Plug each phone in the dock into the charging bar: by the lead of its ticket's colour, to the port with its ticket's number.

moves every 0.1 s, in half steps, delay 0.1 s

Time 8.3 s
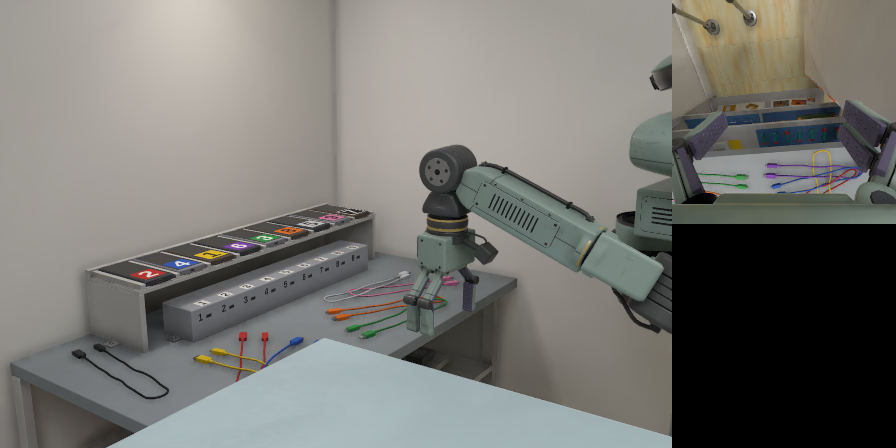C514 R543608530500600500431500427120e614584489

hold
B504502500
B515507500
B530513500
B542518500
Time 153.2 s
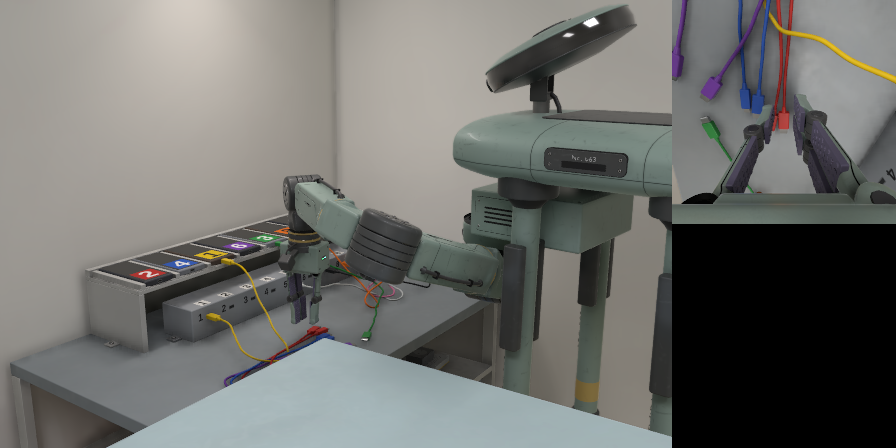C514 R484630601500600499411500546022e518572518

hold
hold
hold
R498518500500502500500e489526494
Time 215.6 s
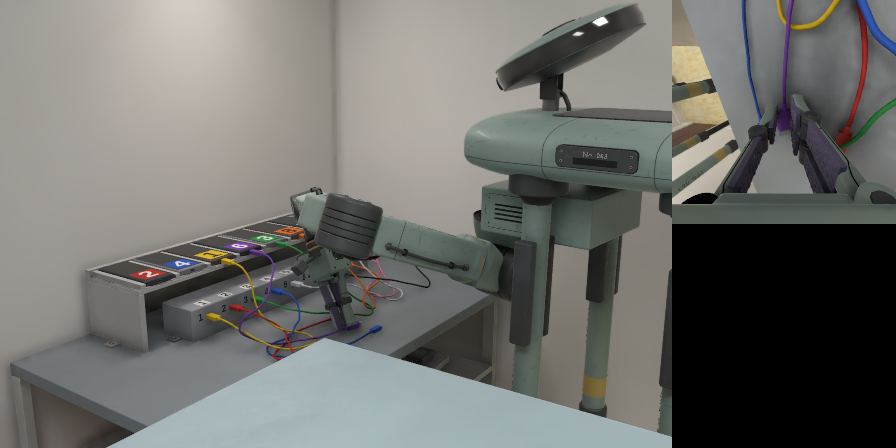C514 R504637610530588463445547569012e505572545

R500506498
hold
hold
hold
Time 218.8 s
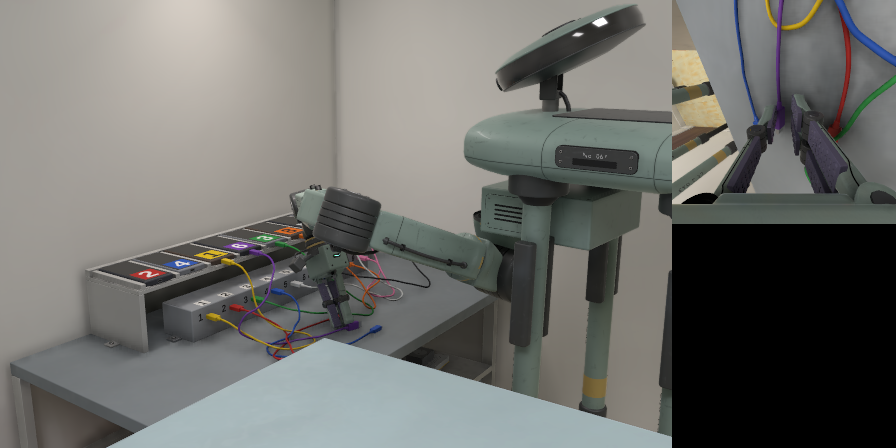C514 R503636612529588462447547570017e505570547

R508504490
R506506493
R503506497
hold
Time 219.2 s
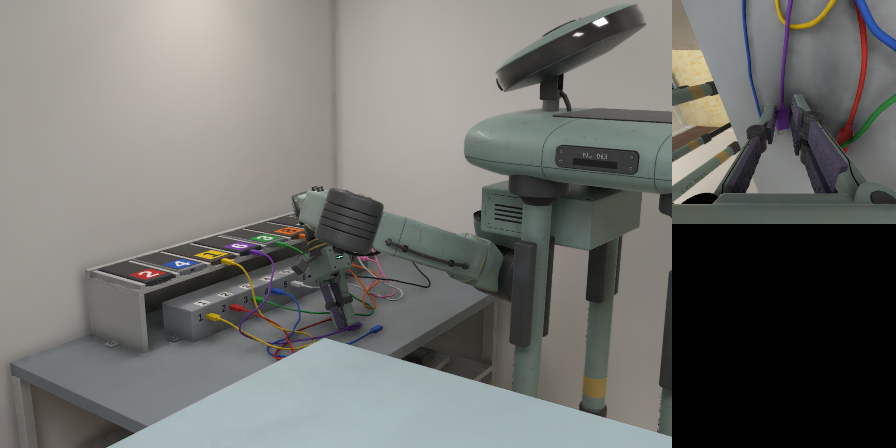C514 R505637610529588462447548570018e506570545

R500504498
R500504500502500502482
R500502500
hold
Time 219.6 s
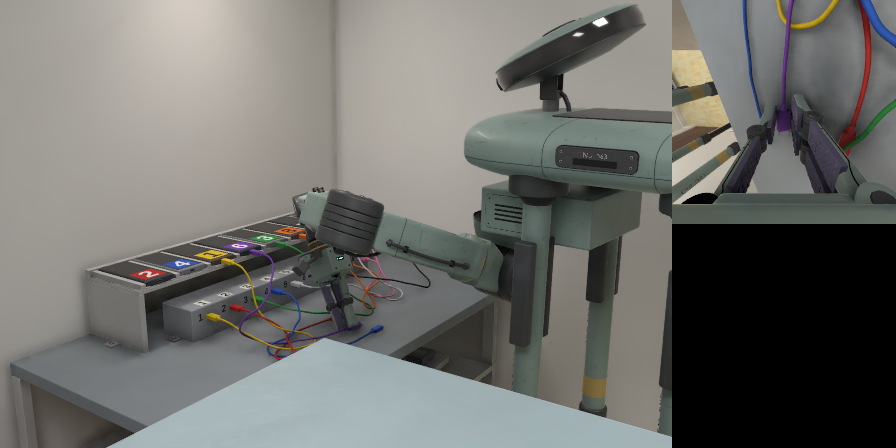C514 R505637609528588462447547570017e506570545

hold
hold
hold
hold
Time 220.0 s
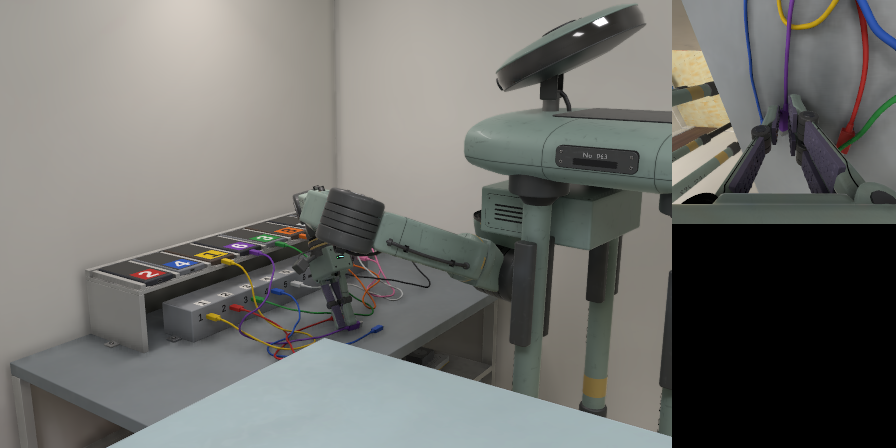C514 R505636610528588462447547570006e506570545

hold
hold
R500510498500500500521
R500506498
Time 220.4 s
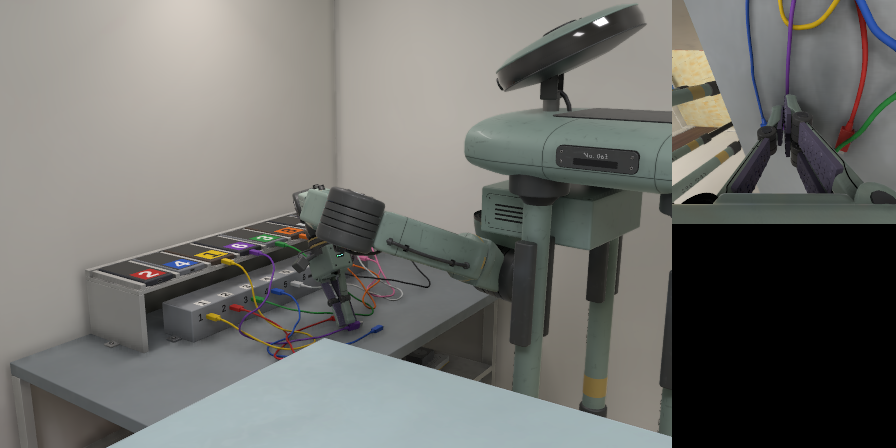C514 R505636610528588462447547570000e506570545

R500496498
R500482498503500503500
R502480498512500509500
R502488498521500515500e532488456
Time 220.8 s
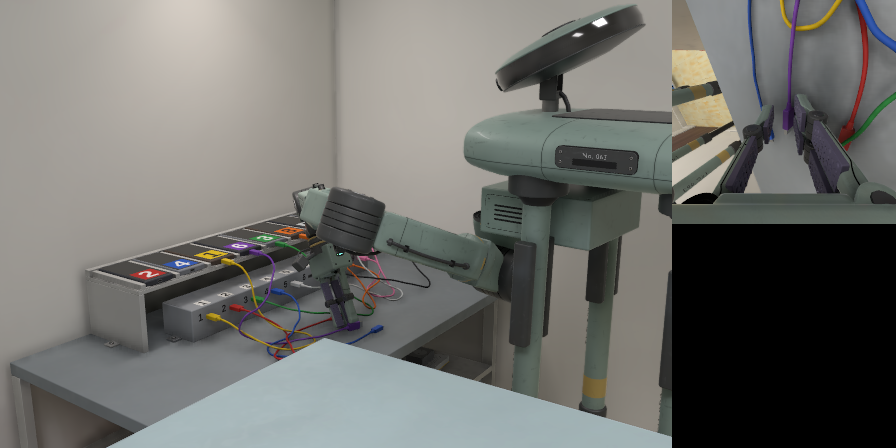C514 R505634609528588463447547571027e507569544

R500494498524500520500
R500494498524500520500
R502494498527500518500
R500494498526500520500
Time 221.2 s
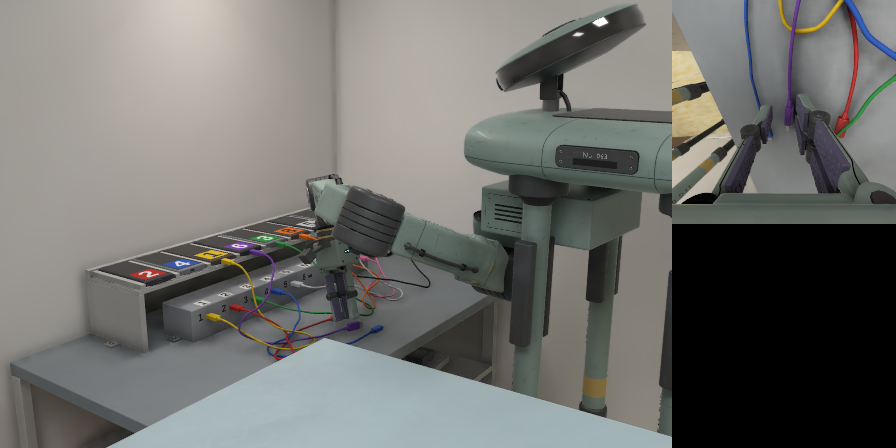C514 R505632609516596478442527577027e514568534

R500494498526500520500e543518444
R500494500523500517500
R500496500514500509500
R500500500
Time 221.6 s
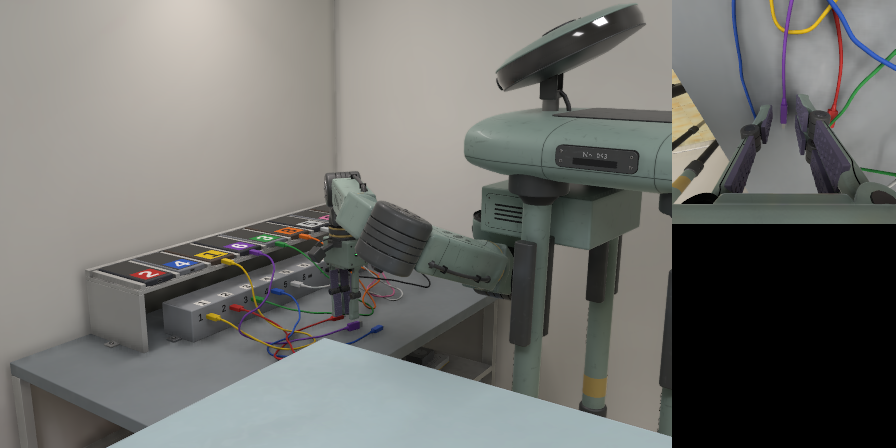C514 R505630609500600499440501580027e523573520

hold
R500500500500500500500
R500502500498500500490
R499506504488500491500
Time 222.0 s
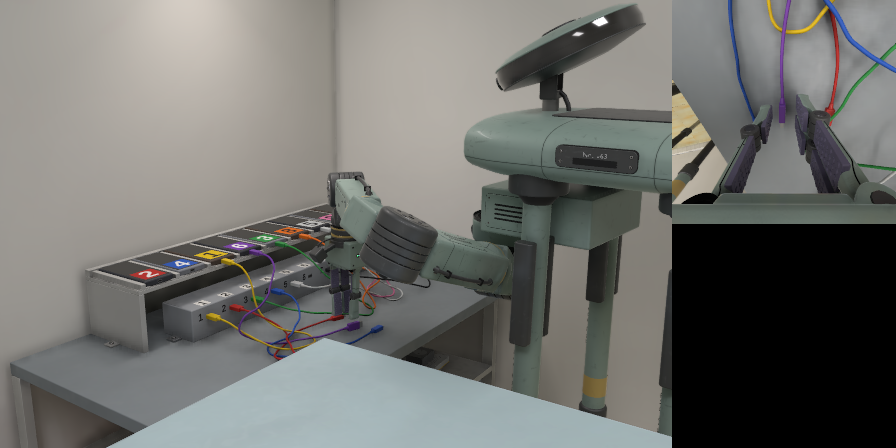C514 R505630609500600500440500580027e523573520

R496510507476500480500
R494512509468502477500e447472575
R494510507468502477500e451476575
R497510505468502477500e453486576
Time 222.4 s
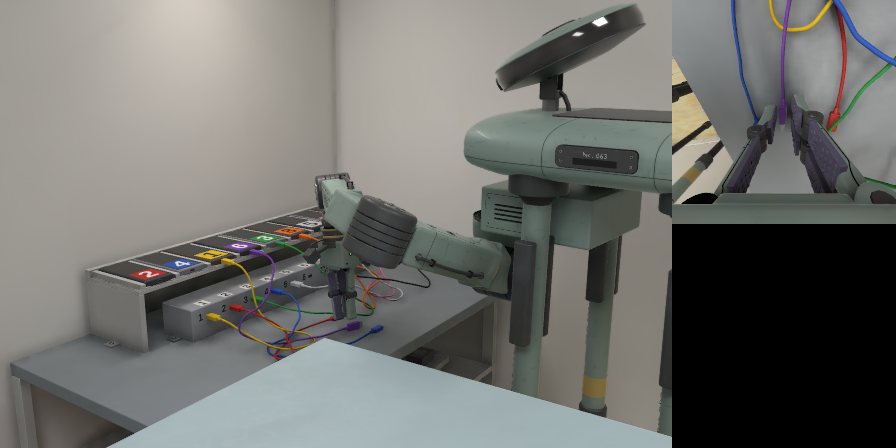C514 R504632610511598485442519579017e516570531

R497514505470502479500
R497518503479502485500
R500518502486500491500
R502512500
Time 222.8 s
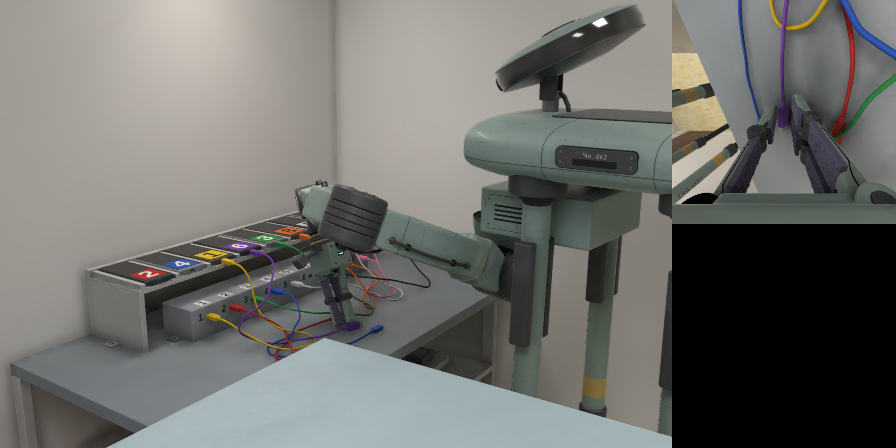C514 R504636611527589463448545572017e505569547

hold
R502504498
R503504495
R505504495
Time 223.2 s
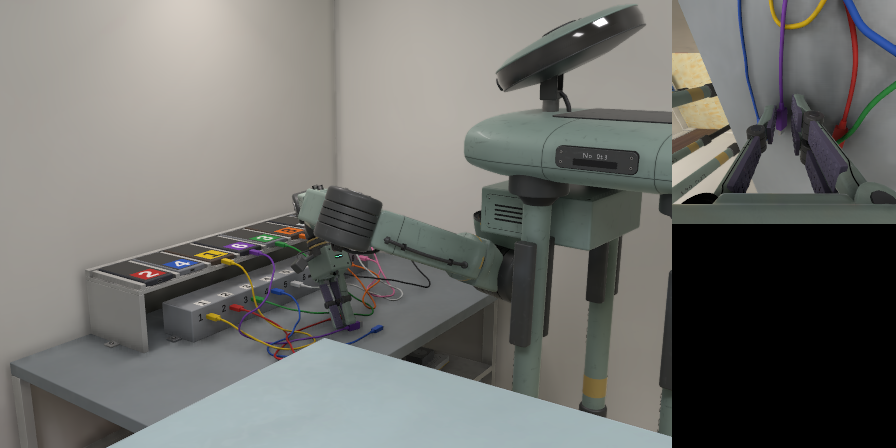C514 R504637611528588461448548571017e505570547

R505506495502500500500
hold
R500504500
hold
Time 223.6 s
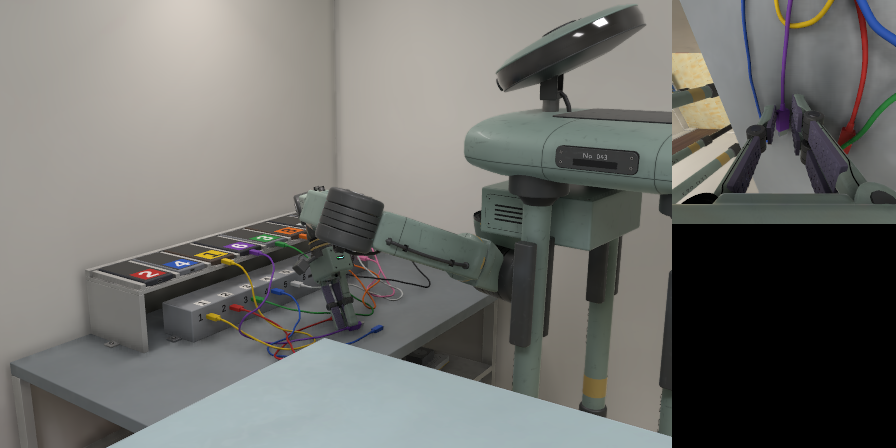C514 R505637610528588461448548571018e506570546

hold
R500504500
R502506498
R503506497
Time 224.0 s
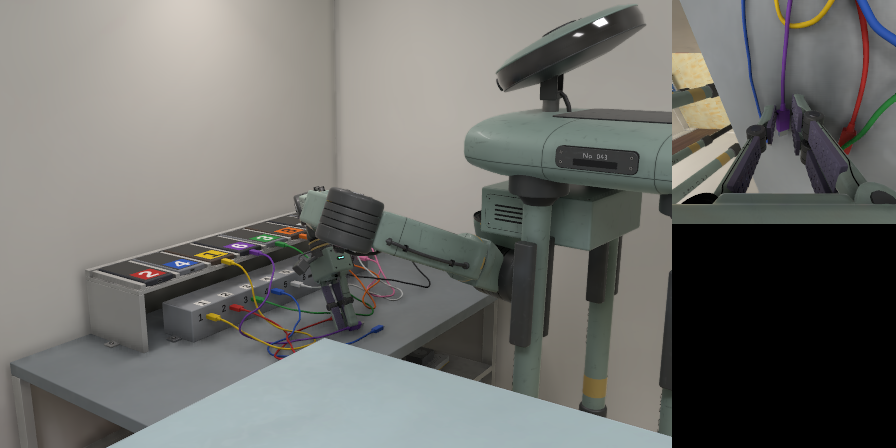C514 R505637609528588461449548571018e506570545

hold
hold
R500504498500500500495
R500502498502500500500
R502502498510500508500e516494475
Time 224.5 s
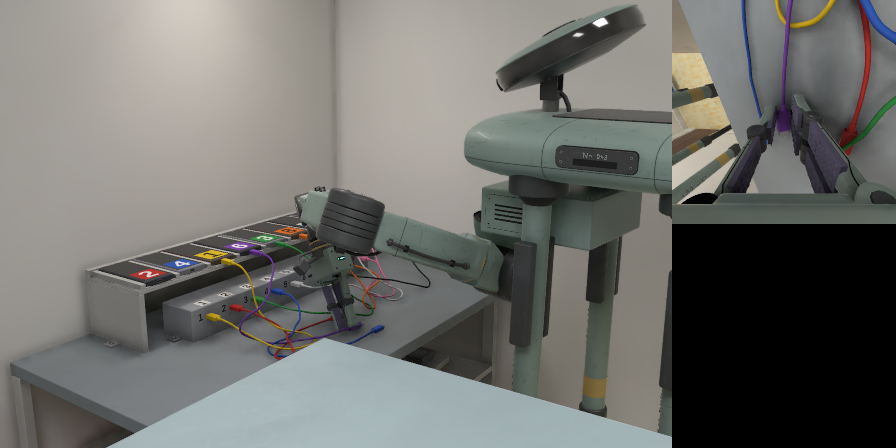C514 R505637609528588462448547571017e506570545

R503502495521500517500
R506506493527500518500
R503508495527500518500e540508437
R503508495527500518500
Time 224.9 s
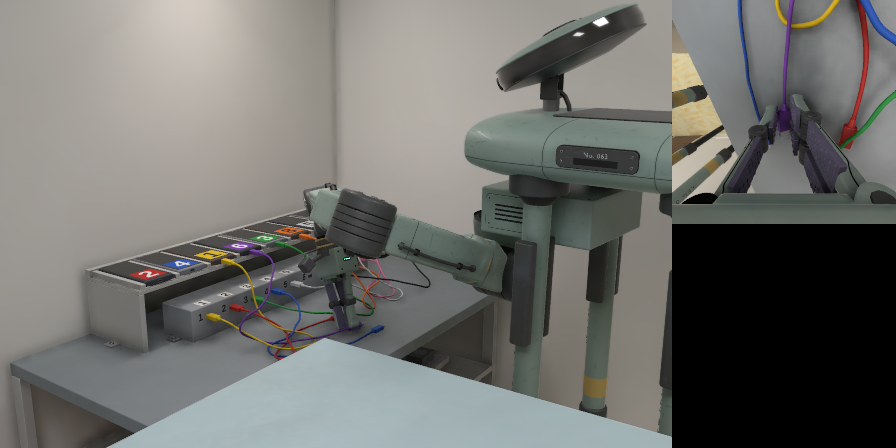C514 R506637608518595476444530577014e513570533

R503510495524500520496
R503512497525500518509
R503512497523500517500
R500512498514500511500
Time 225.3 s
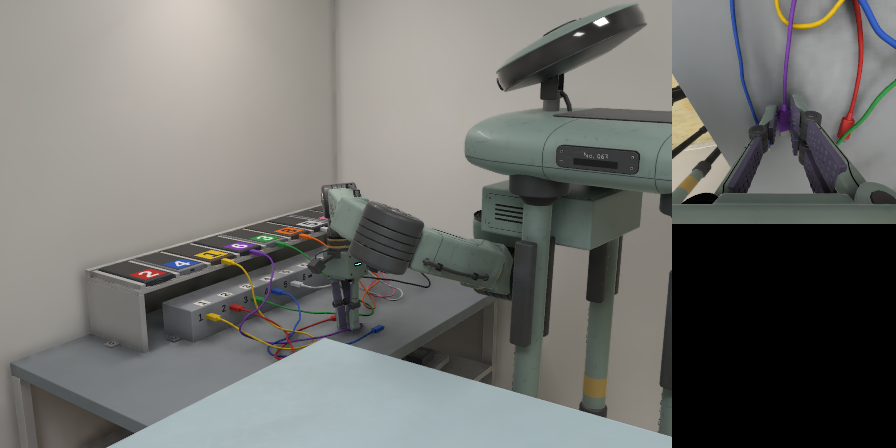C514 R507637607506600492442510581014e520573524

hold
hold
hold
hold
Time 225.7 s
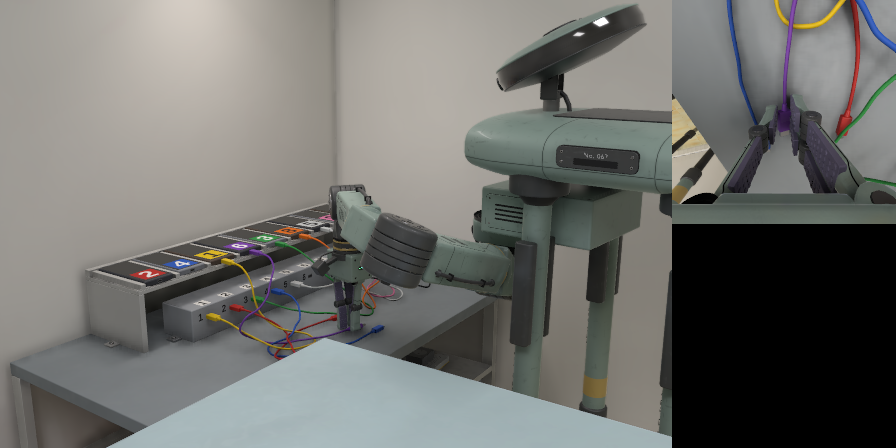C514 R507637607502600498442502581014e523575519

R500512502
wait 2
R500508498502500502500e510496492
R503504497503500503500
R503504495
R505502495
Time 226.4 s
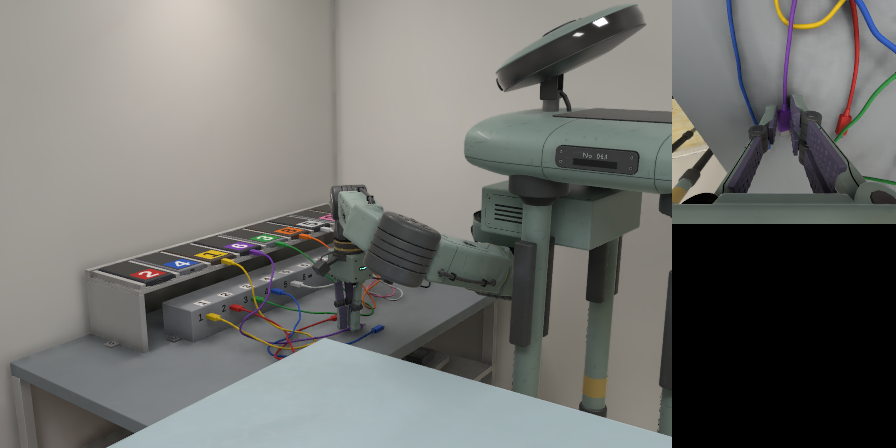C514 R507637607500600500441500581014e525575518

R503500495
R502498498500500500504
R500498500
hold
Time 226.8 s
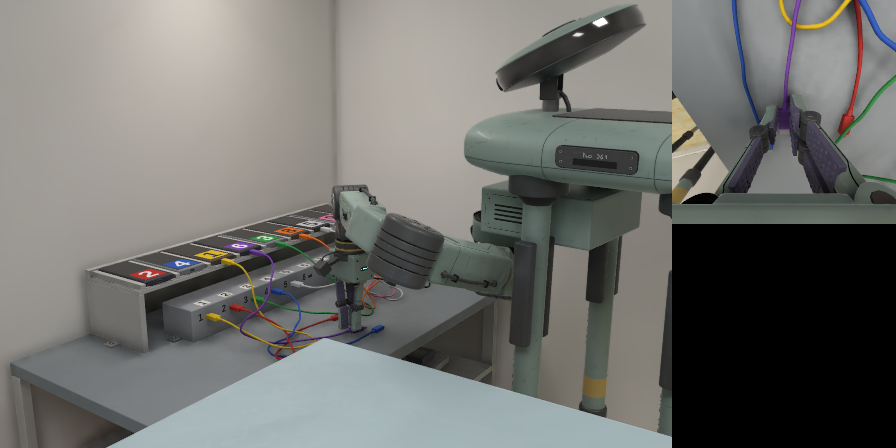C514 R508636606500600500441500581017e526575517

hold
hold
hold
hold
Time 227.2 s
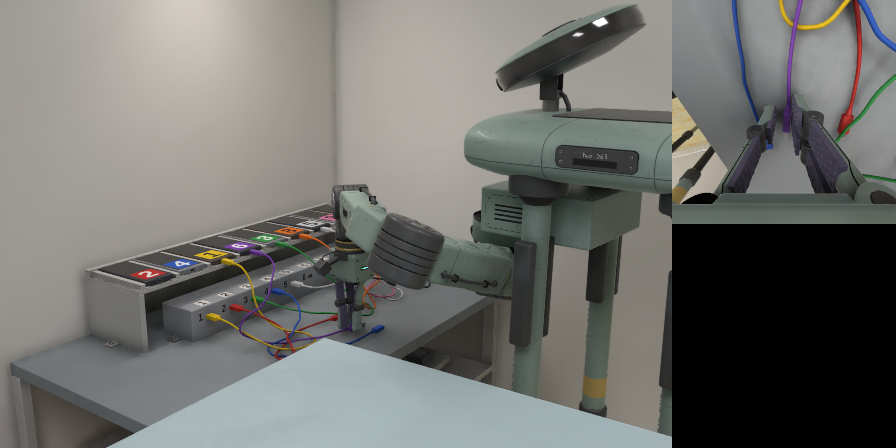C514 R507636606500600500441500581018e526575518

hold
R500494500495500497500
R500488500489500494500
R496490507481500486500
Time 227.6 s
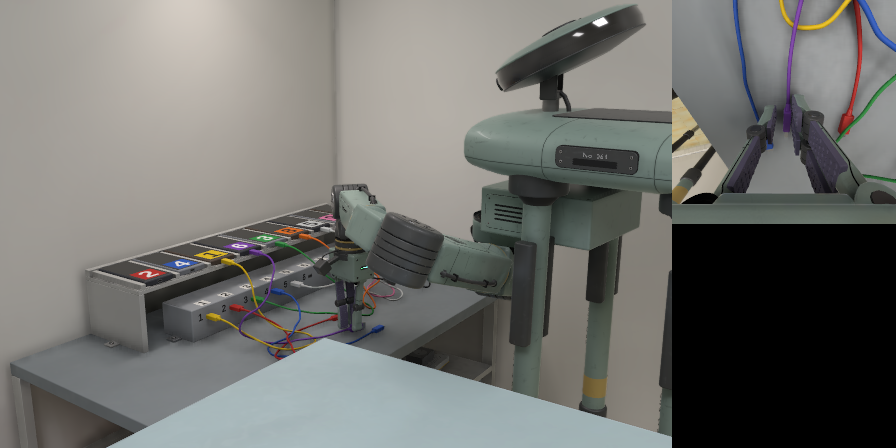C514 R507636606501600498441502581018e525574518

R491496512474500480500
R488500516470500479500e444470580
R488500516468500479500e447472587
R488498516468500477500
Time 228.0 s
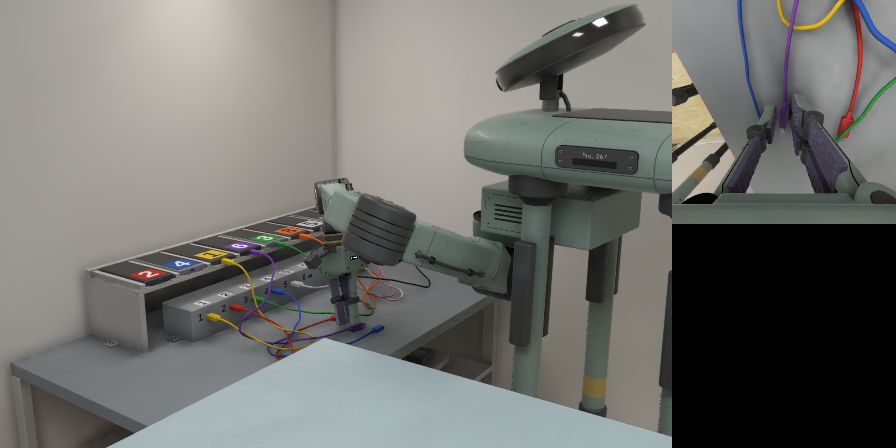C514 R506634609516596478444528578018e512567537

R488498516472500480500
R492498509482500488500
hold
hold
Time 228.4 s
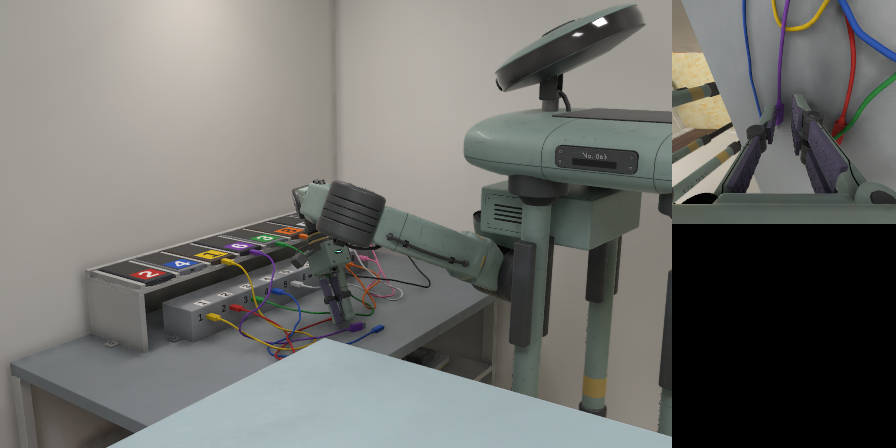C514 R504634611528588462448547571018e506567547

hold
R504506499500508500500
R507512495500514500500
R507514497
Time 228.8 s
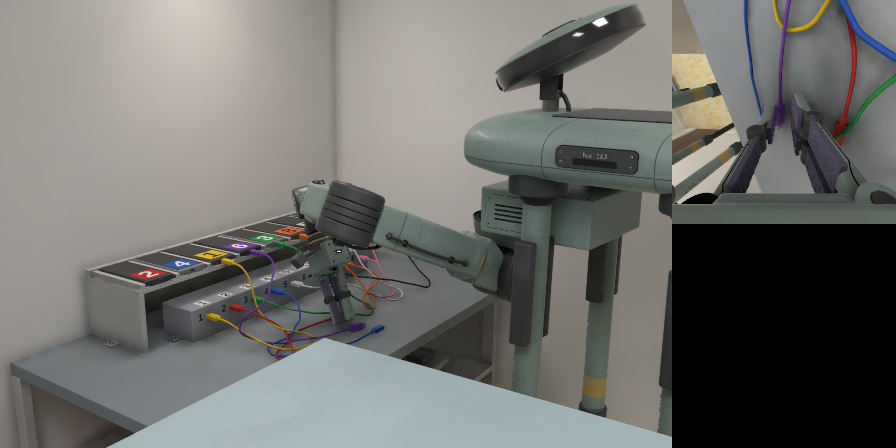C514 R504634611527588461450547572018e506568547

R502512498
R500508500
R500504500
R501504496
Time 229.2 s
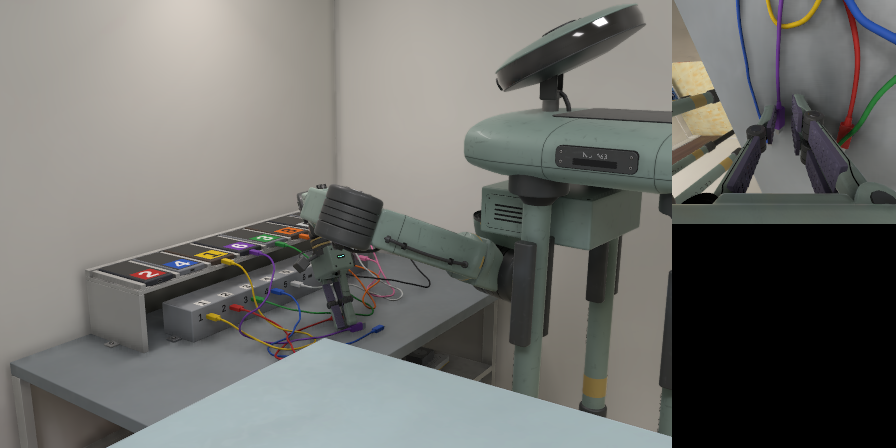C514 R505636610525588460453547574018e505569547

R503502495e505494495
R506502491e508492493
R506504491
R504506493
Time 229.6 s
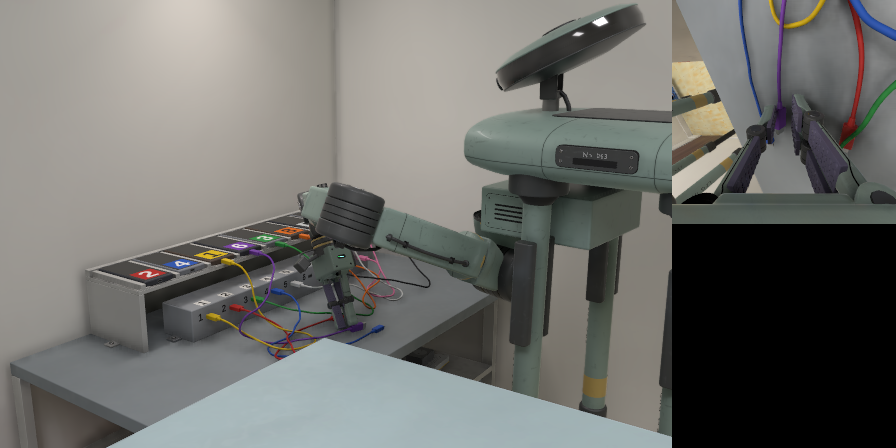C514 R505636609525588460453547574018e506568546

R503506495
hold
hold
hold
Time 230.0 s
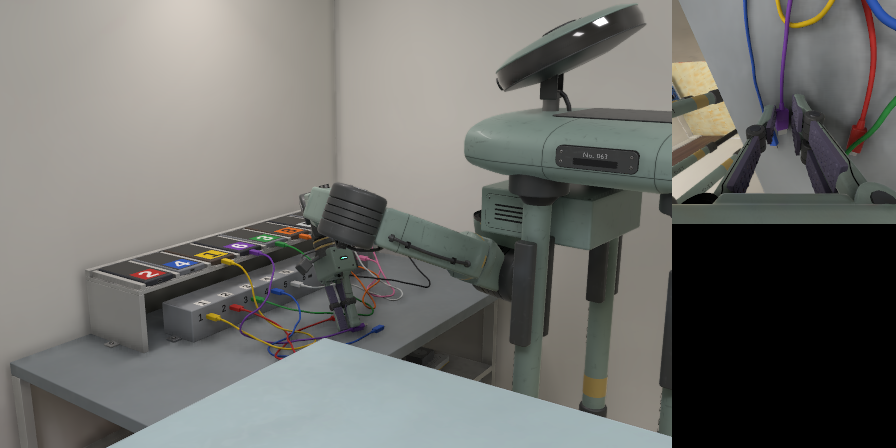C514 R506637608525588460453547574018e507568545

R500504498503500503500
R503506497507500506500
R503506495514500509500
R501504496520500512500
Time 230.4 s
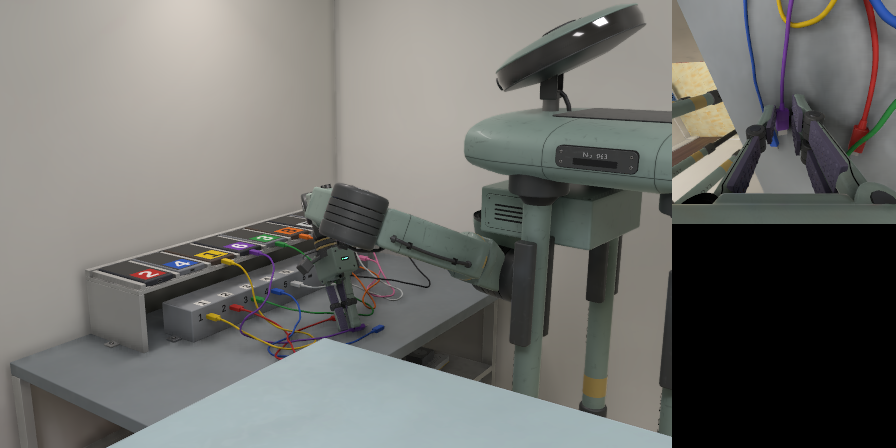C514 R507637608524589462452545575018e508568543

R501502494520500512500
R503502497514500509500
hold
R500500500502500500500
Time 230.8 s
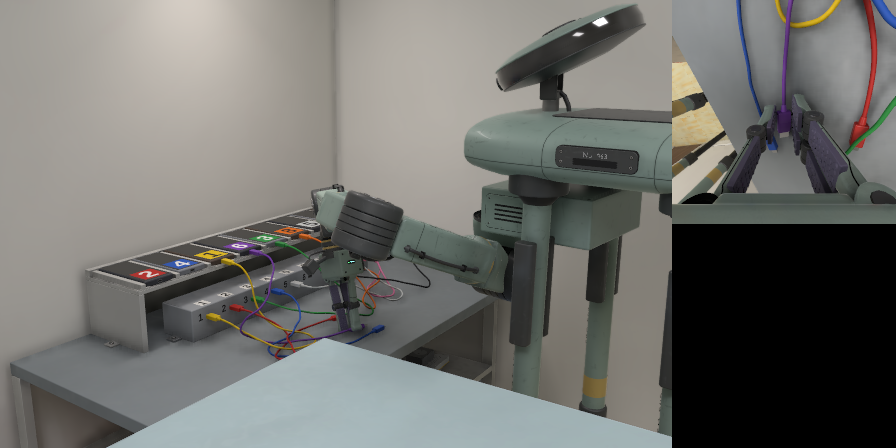C514 R507637607516595474449530581018e513570534

hold
hold
hold
hold
R500502498514500509500e525500471
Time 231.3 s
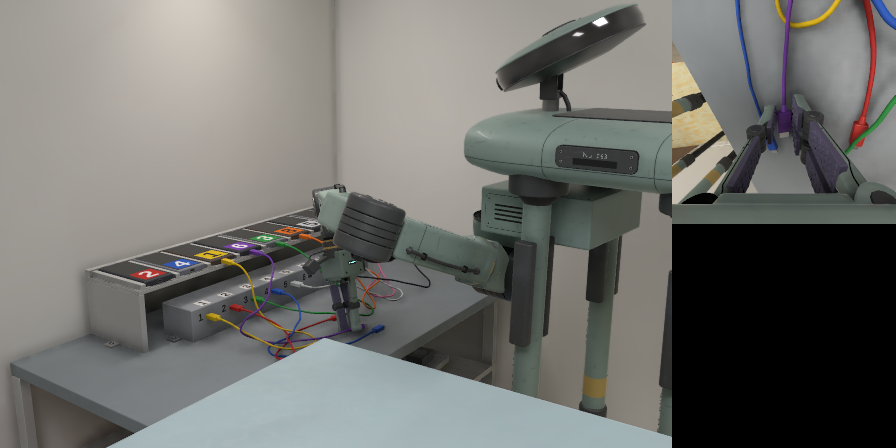C514 R507637607516596475449530581018e513570534

R503504497527500516500
R503504495531500519500
R503504495531500519500
R501502496520500512500
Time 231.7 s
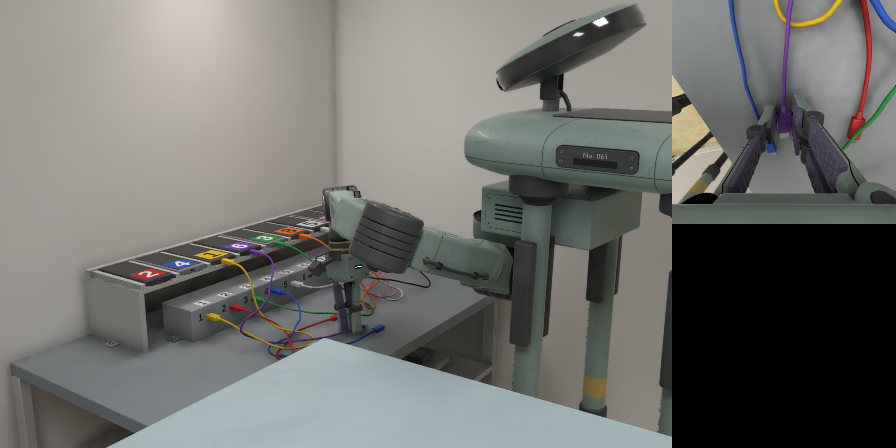C514 R507638606506599490447511584018e521573523

R500500498509500506500
hold
hold
R500500500500500500491
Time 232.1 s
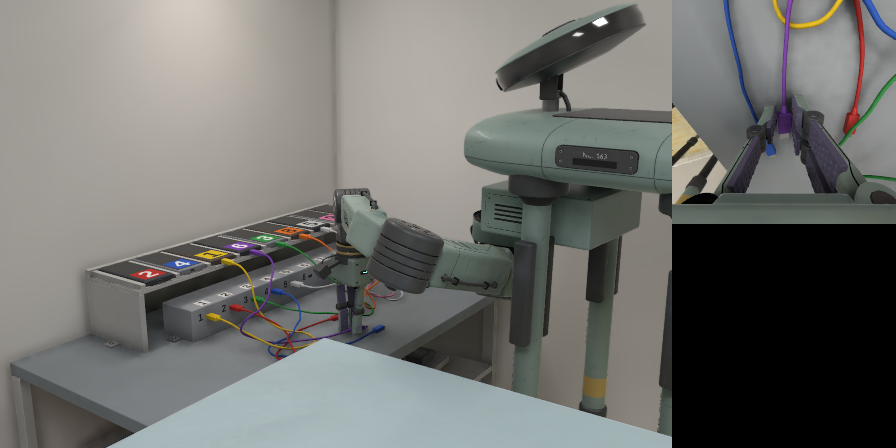C514 R508638606500600500447500585018e526577517

R500500500500500500491
R500500500500500500491
hold
hold
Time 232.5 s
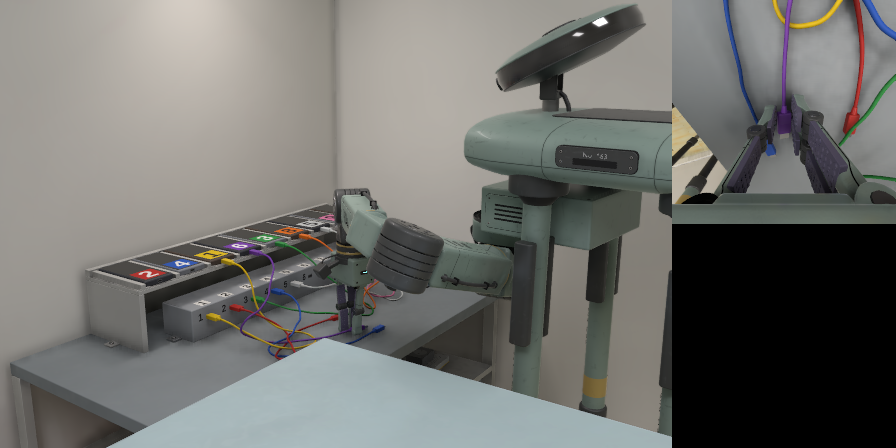C514 R508638606500600500447499585017e526577517

hold
hold
hold
R500472500500498500500e508482500
R500444500500494500500e512470503
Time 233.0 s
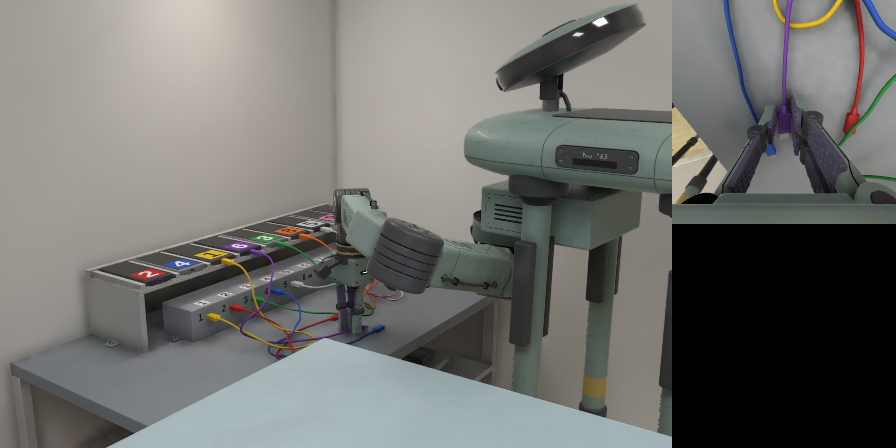C514 R508638606500600500447500585016e526577517

R502438502502482500500e516468503
R503448507504468501500e505486503
R505452513503462503500e494496507
R510456521503464503500e493486513
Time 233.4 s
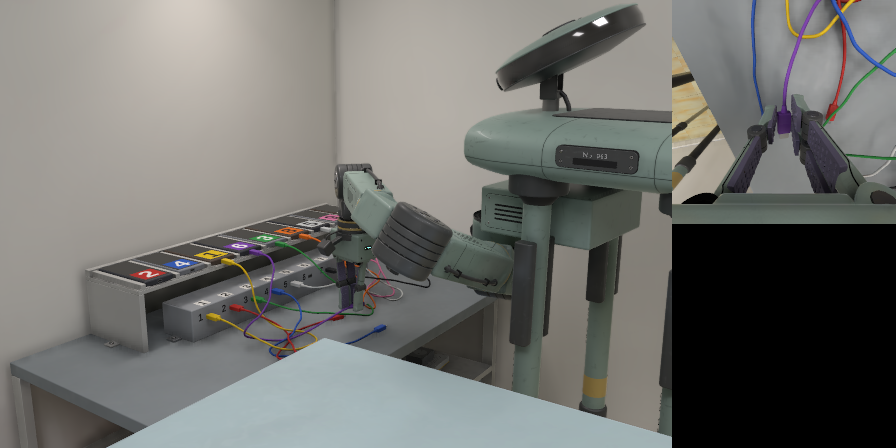C514 R508623607498600502430497572016e528571518

R515460528503462503500e484490519
R516462532503462503500e478488524
R513464535503462503500e473490531
R510466537503464505500e474484535
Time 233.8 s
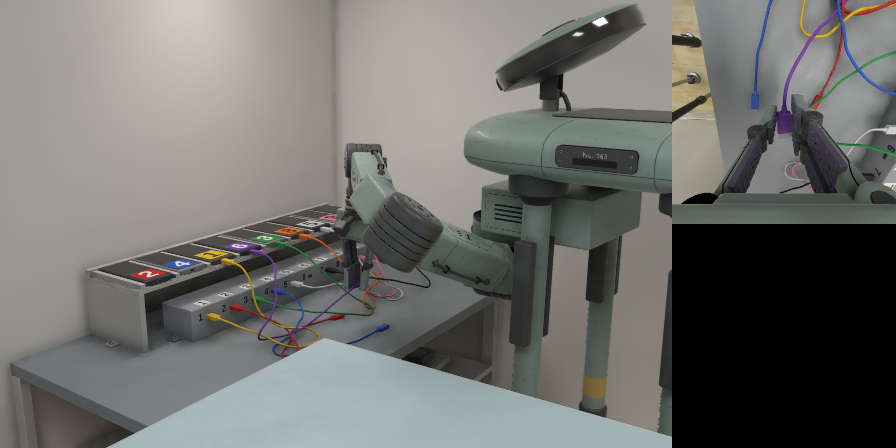C514 R511616613495600504415494552016e525569521

R508468541501462504500e467486540
R504470540501462504500e470480543
R499478545503462505500e467486548
R496488548503464505500e460498555
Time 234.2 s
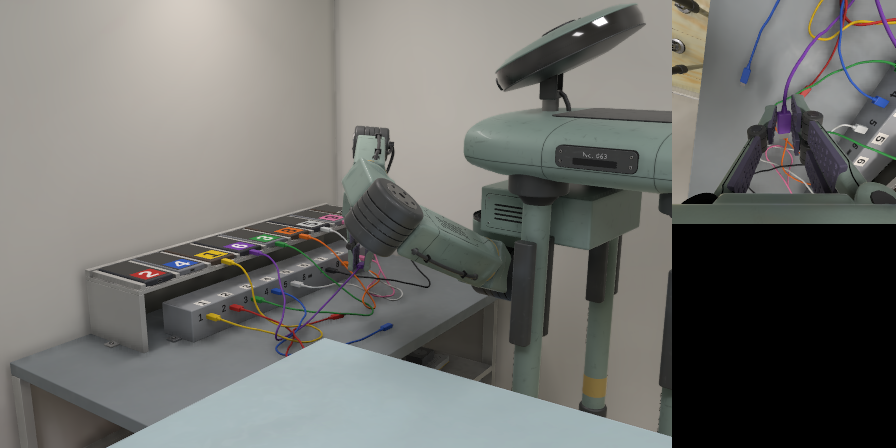C514 R512608623490599503403489522016e517565533

R490494549501462504500e459498559
R486496548501462506500e474482556
R483496550501462506500e473486560
R481496549501464506500e473492560
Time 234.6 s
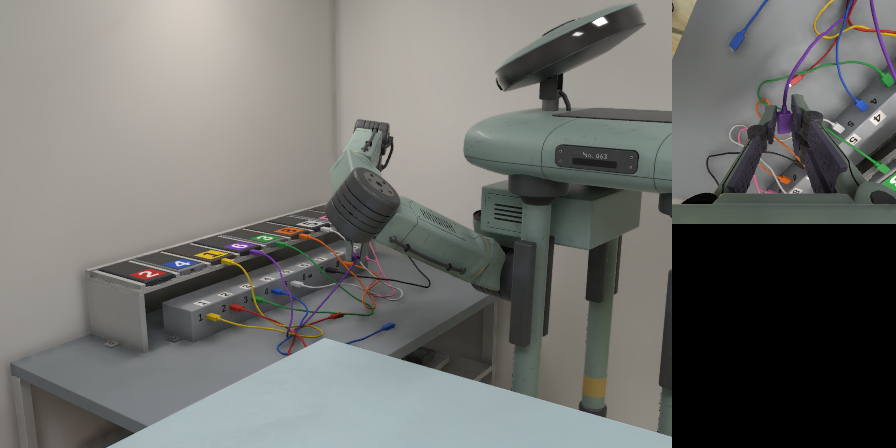C514 R510607634486599499401486494016e509562546

R477498548501462506500e471502561
R476498546499462506500e477496559
R474496544499464506500e484492558
R474496544499464506500e480502557
